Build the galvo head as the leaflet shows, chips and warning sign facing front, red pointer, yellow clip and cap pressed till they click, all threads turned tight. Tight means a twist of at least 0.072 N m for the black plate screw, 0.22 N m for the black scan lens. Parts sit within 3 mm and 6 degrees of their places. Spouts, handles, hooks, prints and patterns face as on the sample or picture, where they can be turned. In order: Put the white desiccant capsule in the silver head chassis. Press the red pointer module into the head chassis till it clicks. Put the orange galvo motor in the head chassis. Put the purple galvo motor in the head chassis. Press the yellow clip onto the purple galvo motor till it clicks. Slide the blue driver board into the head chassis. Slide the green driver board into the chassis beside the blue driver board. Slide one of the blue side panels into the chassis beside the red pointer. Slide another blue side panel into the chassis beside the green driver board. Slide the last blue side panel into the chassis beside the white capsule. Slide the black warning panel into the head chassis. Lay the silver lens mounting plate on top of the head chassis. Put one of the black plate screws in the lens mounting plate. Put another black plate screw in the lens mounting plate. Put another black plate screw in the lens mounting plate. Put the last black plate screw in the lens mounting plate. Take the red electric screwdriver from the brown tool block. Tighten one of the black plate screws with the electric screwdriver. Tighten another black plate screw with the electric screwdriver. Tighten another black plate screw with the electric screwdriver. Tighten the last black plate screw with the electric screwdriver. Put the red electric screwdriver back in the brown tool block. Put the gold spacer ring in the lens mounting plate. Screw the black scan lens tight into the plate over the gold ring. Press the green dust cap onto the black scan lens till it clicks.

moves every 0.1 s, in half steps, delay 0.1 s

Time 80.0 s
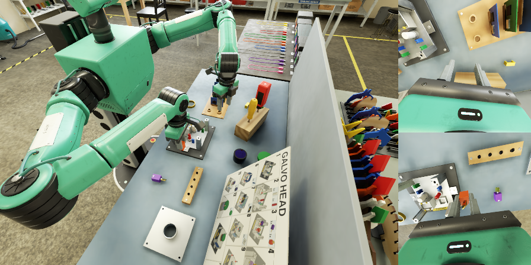C549 R483639363501600500468500405021e431581290 L533641417499600499573501568050e530573512

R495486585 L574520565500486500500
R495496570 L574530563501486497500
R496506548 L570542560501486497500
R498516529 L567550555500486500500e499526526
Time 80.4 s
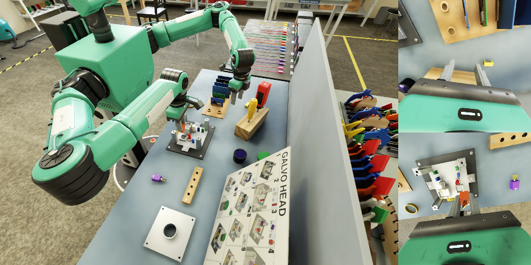C549 R483637381501600500467500406021e444577298 L550647430499600500565501576050e529578522

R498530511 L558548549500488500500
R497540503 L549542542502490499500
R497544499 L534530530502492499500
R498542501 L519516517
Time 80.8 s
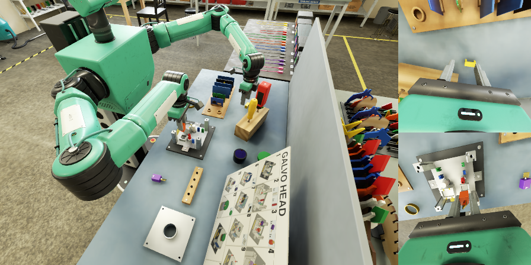C549 R483645383500600500467500406021e447581298 L563657440498600500558501582050e529583526

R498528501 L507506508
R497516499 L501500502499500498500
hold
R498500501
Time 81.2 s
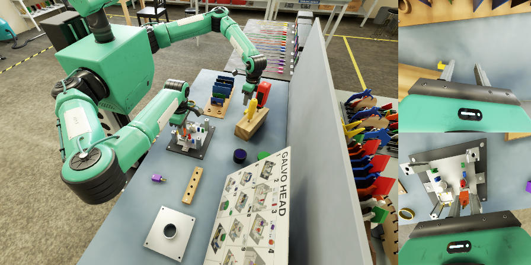C549 R483650383501600500467500406021e447584298 L565659442499600500557501582050e528584527

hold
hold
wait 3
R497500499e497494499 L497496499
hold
